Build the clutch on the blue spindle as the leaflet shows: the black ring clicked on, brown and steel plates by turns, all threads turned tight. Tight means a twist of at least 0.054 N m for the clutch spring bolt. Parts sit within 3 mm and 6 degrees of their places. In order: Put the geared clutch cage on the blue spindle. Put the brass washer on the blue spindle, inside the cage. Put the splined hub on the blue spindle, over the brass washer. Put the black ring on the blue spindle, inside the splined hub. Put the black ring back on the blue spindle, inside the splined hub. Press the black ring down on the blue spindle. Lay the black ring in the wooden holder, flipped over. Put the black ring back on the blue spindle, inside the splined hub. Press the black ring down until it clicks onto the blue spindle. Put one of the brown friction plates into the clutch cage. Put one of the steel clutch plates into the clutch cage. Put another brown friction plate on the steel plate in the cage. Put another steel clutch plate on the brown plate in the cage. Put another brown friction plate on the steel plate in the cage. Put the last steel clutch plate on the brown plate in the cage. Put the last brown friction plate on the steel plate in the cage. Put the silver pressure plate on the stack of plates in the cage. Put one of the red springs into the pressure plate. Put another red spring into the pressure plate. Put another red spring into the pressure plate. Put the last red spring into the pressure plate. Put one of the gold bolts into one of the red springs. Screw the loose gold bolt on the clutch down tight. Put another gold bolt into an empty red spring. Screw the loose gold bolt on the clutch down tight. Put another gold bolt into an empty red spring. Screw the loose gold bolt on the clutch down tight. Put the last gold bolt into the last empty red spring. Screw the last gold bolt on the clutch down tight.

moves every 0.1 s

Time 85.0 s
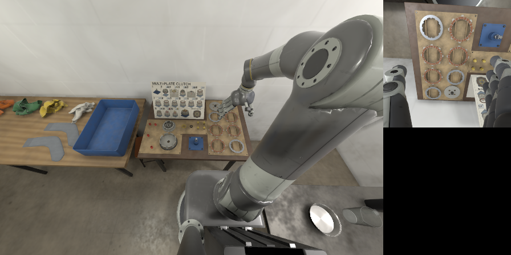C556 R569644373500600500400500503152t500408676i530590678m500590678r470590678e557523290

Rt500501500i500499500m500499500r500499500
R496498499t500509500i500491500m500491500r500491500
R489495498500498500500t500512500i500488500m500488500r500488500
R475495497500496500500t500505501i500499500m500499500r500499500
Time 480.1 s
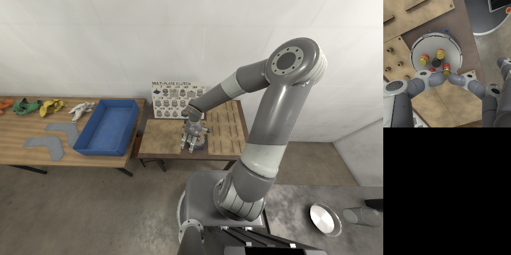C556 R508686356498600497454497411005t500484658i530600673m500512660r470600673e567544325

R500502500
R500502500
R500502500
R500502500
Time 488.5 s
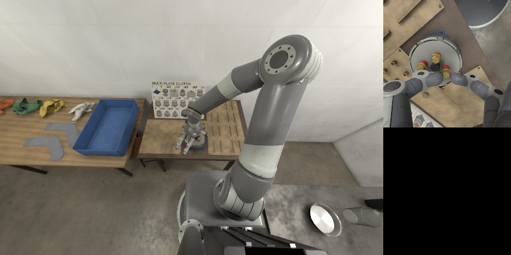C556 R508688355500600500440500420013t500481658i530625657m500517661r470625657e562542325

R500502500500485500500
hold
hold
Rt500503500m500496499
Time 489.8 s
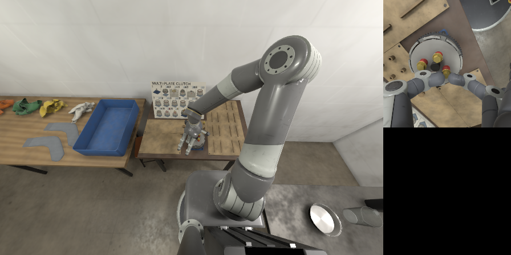C556 R508689355500600500439500421005t500484658i530617664m500512660r470618663e562542325

R499499500500542500500i500492506r500492506
R500499501500548500500r500492505e486494495
R500500501500552500500t500504498i500495503m500495497r500492505
R500500501500554500500
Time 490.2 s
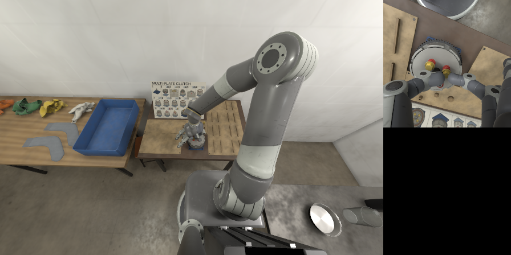C556 R508689355500600500402500481005t500484658i530609669m500512660r470607670e555539323

R500500501500554500500i500497502r500494503
R501500501500554500500i500496502r500495503e486495495
R501500501500554500500
R501500501500554500500
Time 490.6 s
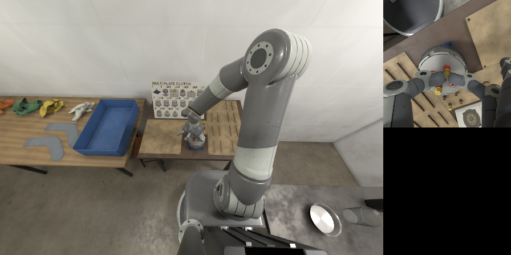C556 R508689356500600500420500561005t500484658i530604672m500512660r470602673e548537320

R501500501500554500500i500497501m500494497r500498501
R501500501500554500500i500496502
R501500500500553500500
R502500500500554500500
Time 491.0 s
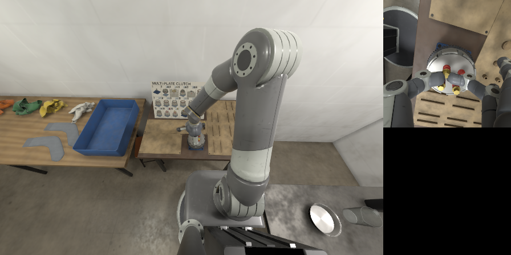C556 R508689356500600500492500600005t500484658i530600674m500512660r470600674e540535317

R502500500500554500500
R502500500500554500500
R501500499500554500500e487498494
R501500499500554500500
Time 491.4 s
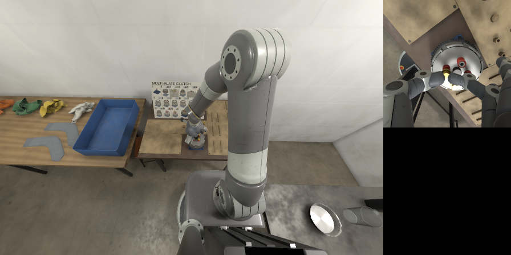C556 R509689356500600500569500572005t500484658i530600674m500511660r470600674e534533314

R501500499500553500500
R501500499500553500500
R501500499500554500500
R501500499500554499500
